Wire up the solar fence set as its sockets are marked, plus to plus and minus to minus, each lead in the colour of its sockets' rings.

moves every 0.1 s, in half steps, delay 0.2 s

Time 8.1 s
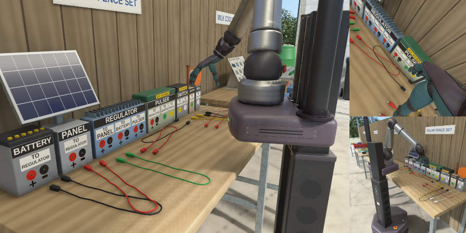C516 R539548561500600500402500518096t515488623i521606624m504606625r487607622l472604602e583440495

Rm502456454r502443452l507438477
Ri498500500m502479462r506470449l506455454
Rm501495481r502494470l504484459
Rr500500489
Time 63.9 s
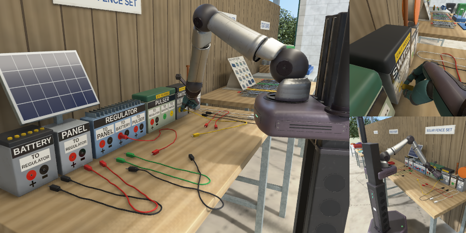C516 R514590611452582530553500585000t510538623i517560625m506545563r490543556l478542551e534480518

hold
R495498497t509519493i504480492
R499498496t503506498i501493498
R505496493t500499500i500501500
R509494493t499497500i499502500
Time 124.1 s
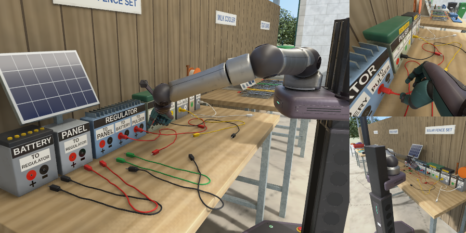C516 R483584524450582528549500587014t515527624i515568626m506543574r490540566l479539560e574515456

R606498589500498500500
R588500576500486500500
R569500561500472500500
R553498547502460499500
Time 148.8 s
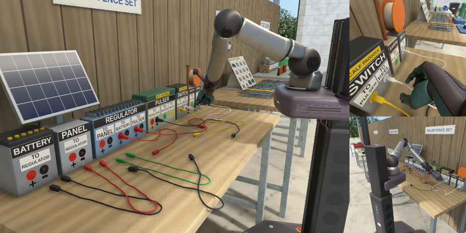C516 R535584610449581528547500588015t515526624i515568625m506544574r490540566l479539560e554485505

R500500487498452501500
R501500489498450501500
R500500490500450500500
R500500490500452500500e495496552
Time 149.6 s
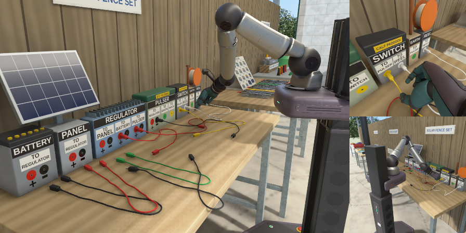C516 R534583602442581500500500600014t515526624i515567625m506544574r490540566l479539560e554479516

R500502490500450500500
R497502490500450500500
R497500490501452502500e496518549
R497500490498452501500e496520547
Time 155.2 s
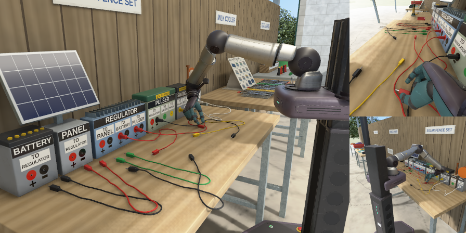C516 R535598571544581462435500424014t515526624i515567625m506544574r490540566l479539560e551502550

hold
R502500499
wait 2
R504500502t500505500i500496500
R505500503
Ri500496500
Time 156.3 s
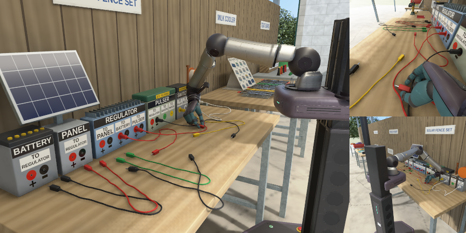C516 R536601572544582462435500424007t516531624i516563625m506544574r490540566l479539560e551505551

R502498499t499505500i500495500
R503486498t500507498i501494498r500500499l500500499
R505474496500502500500t500514495i502487495m500500497r500500497l501500497
R511460494500508500500t501514495
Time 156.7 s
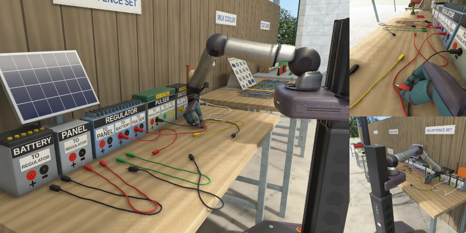C516 R536601572544582462435500424003t516533625i516559626m506544574r490540566l479539560e551505551

R515456493500514500500t501508497i501493497m500500497r500500497l501501497
R515468493m500500497r500500497l501500497
Rm500500497r500500497l500500498
R503494498500502500500m500500497r500500497l500500498
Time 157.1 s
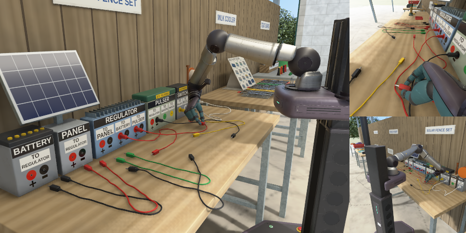C516 R537597571543582461433500426001t515535624i516559625m506544571r490540563l479539557e552500549

hold
Rm500500497r500501497l500501498
hold
R506494498500508500500
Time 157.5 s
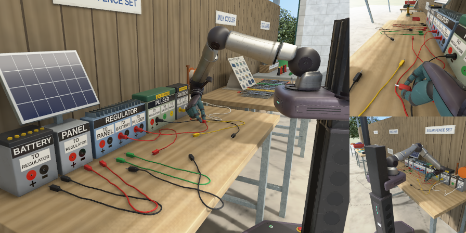C516 R538594571541582460430500429002t515534624i516559625m506544568r490540559l479540554e552498549

R512486496500524500500m500500497r500501499l500501498
R519480492500538500500
R523476490500546500500
R526476487500546500500m500501499r499501499l500501500
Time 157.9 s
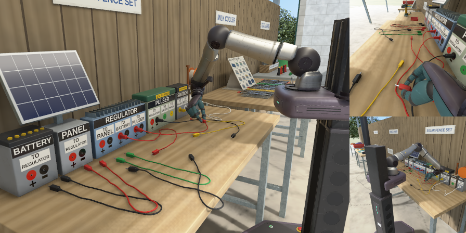C516 R538593570539582458427500432002t515535624i516559625m506544565r490541557l478541552e552496549

R524476486500546500500
R520476484501546502500
R516476482500548500500
R507478479500548500500
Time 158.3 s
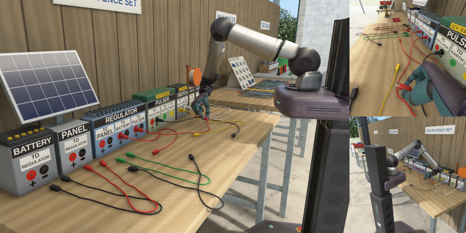C516 R541590568528582450413500451002t515535624i516559625m507545563r490542556l478542551e555488547

R498480478500548500500
R488484479500546500500
R484486480500546500500
R481490482500546500500
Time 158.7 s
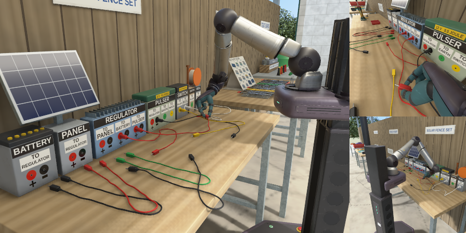C516 R542586565513582444402500478002t515535624i516559625m507545562r490542556l478542551e558480544

R479492483500546500500
R478494485500548500500
R476496486500548500500
R476496486501548502500t502508498r500501500
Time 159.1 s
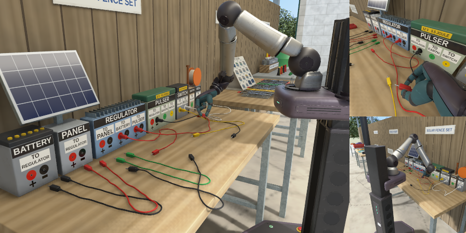C516 R538584561495582443400500509002t515535624i516559625m507545562r490542556l478542551e560474540

R474496487501546502500
R473496486500546500500e505480452
R473498486500546500500
R474498487500548500500
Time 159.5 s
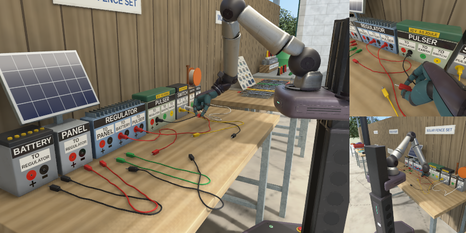C516 R533583559479582446407500536003t516535624i516559625m507545562r490543556l478542551e562469534

R476500486500548500500
R474498487500548500500
R473498486500548500500t502509497i501491497
R473498486502548499500t502508498i501492498
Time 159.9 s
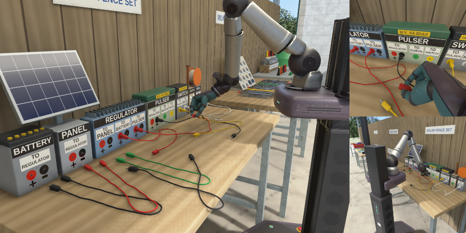C516 R528583557467582453418500558002t516535624i516559625m507545562r490543556l478542551e563466525

R473498486502546499500t502510497i501490497e511496417
R473498486500546500500t502511496i502488496e510502413
R473498486501548502500t502513496i502486495e512508409
R472498487501548502500t502515495i503484494e515512406
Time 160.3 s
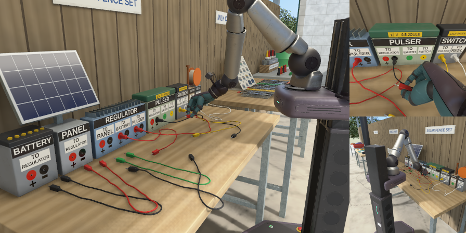C516 R522583555454582466440500580002t516535624i516559625m507545562r490543556l478542551e565464514

R473498486500548500500t502517494i503482493e517518399
R472498487500548500500e520528390
R472498487500548500500i503482493
R470498485500548500500
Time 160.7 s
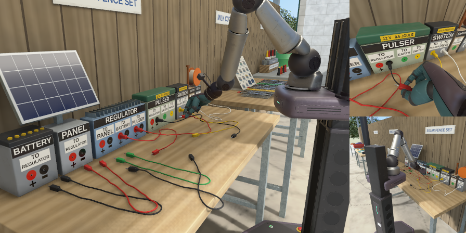C516 R518583554447582478462500592002t516535624i516559625m507545562r490543556l478542551e568466499

R470498485500548500500
R470498485501548502500
R469498486501548502500
R468498485501548502500
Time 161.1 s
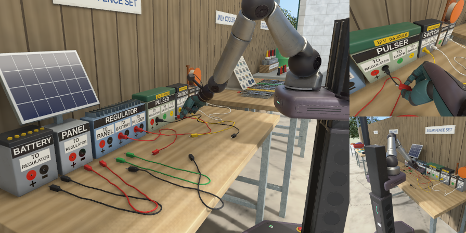C516 R512583552443582495492500600001t516535624i516559625m507545562r490543556l478542551e572474478

R466498483500546500500
R468498485500546500500t502512496i502487495r500500499e525642434
R469500486500548500500t502506498i501492497e508618468
R464504490500546500500e491598492
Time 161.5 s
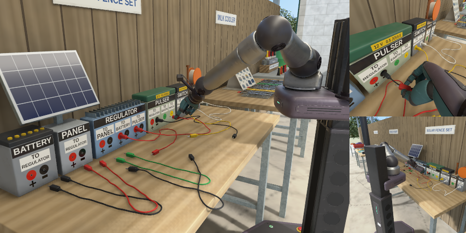C516 R506583549444582512520500598001t516535624i516559625m507545562r490543556l478542551e578498456

R456508489500542500500t502507498
R446520497500530500500i501493498
R441540506
R447544517
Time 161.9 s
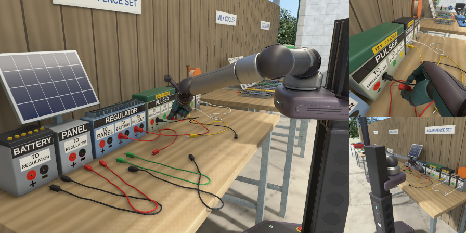C516 R500583548448582525543500590003t516534624i516559625m507545562r490543556l478542551e578516452

R458534521500502500500
R474516516
R487504510
hold
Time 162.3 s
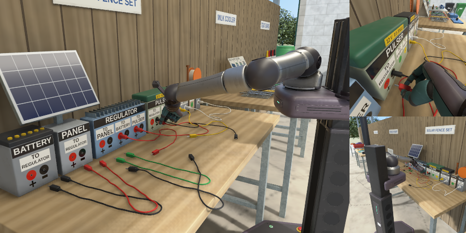C516 R490590549451582530552500585003t516535624i516559625m507545562r490543556l478542551e571525458

hold
hold
R495498507496500495500
R487496510494500492500
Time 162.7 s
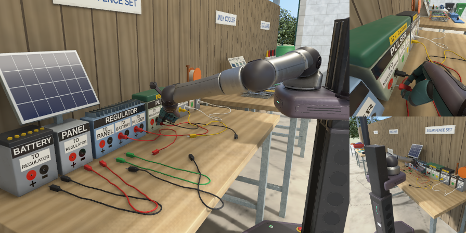C516 R488591550451582530552499585003t516535624i516559625m507545562r490543556l478542551e569526460

R484496512494500492500
R487498510
R491498507
R492498506
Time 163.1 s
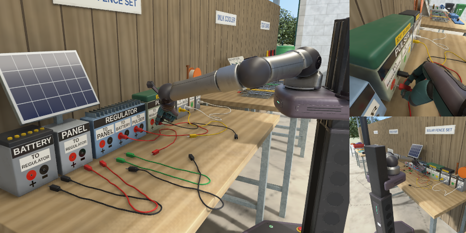C516 R486591551454584528552500585003t516535624i516559625m507545562r490543556l478542551e567524463

R495498507500500500500
hold
hold
hold
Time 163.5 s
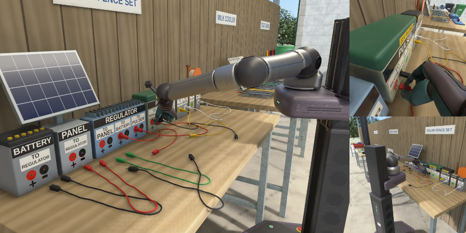C516 R485591552455585528552500585003t516535624i516559625m507545562r490543556l478542551e565524464

R497498502t502511497i502487496
R491496505t503516494i503483493
R488496507t504519493i504480492
R483496508t504522492i504478490
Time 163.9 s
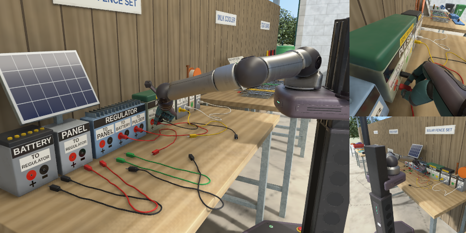C516 R484591553455585528552500585002t516535624i516559625m507545562r490543556l478542551e565524465

R483498508t504524490i504475488
R479496509t505524490i502473487
R479498509t507524490
R479498509i505474488
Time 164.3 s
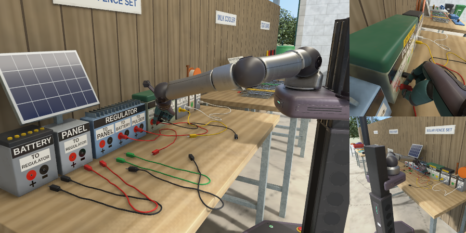C516 R483590553455585528553500585001t514536624i518559625m507545562r490543556l478542551e564524466

hold
hold
Rt505525489i505474488
hold
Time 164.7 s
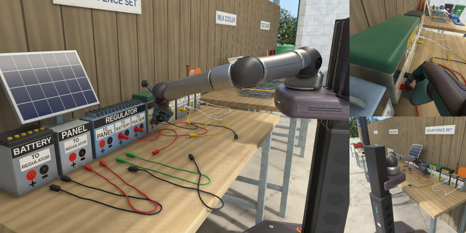C516 R481590554456585528553500585001t513536623i516559625m507545562r490543556l478542551e562524468

R488498504
hold
R494498502t504512496i502486495
R502498499t501500500i500499500
R508496497t501498500i500502500
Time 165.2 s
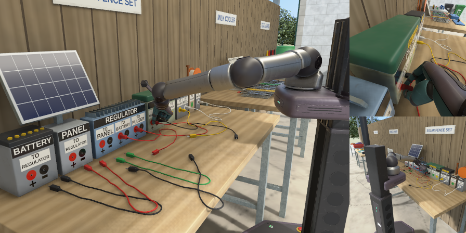C516 R481590554455585528553500585000t510537623i516560625m507545562r490543556l478542551e562524468

R513496494500498500500t501496500i500503500
R523490490t502492500i500506499m500500502r500499502l500499501
R534480485t503492501i500506500m500497504r500497503l501498505
R552468479500498500500t503494501i500503500m500500505r500498506l500499503
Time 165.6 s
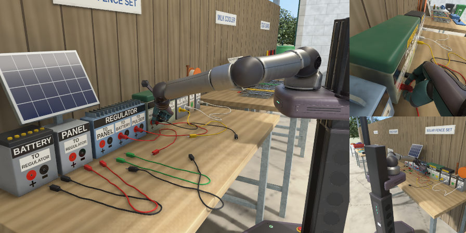C516 R481590554455585528552500585005t511534623i515563625m507545563r490543556l478542551e563524467

R576462473500494500500m500500506r500499504l501499505e558468438
R590466472500484500500m500500506l501499504e570456434
R591476476500472503500t501500500m500499505r500500502e573442437
R589488483500460503500r500500502l500499502
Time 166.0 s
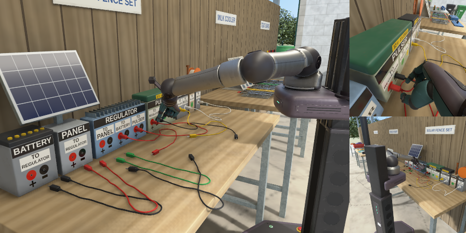C516 R491585549454585527550500587014t514527624i515568625m507544569r490540561l478540556e569519460

R584492490501454504500m500500502r500500502
R582502494500452503500r500500502
R574504497501452502500r500500502l501500501
R570506501501452502500r500500502
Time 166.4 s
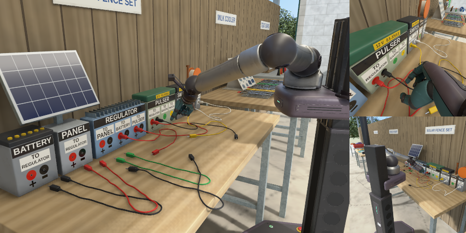C516 R505583546448584515529501596014t515527624i515568625m507543573r490540564l478539559e580507452

R565508505502452503500e466348619
R561510503501452504500e457366642
R558512500499450506500e454404641
R562514491499452506500e458442618
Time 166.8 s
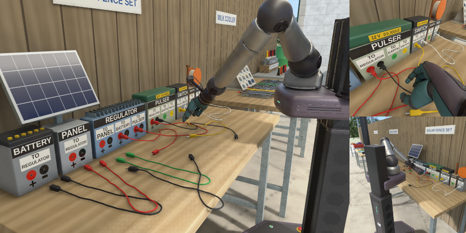C516 R517585546445583501501500600014t515527624i516568625m507543574r490540566l479539560e579482463

R570516485499458506500e462476584
R571516480498468504500e472498548
R566516481
R552512485
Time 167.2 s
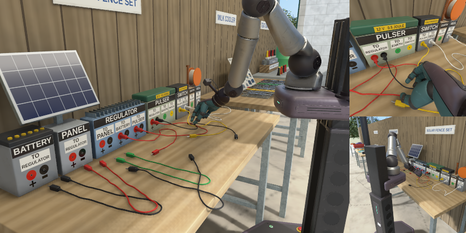C516 R526587544445582487477499597014t515527624i516568625m507543574r490540566l479539560e572470483

hold
hold
R504500502
hold
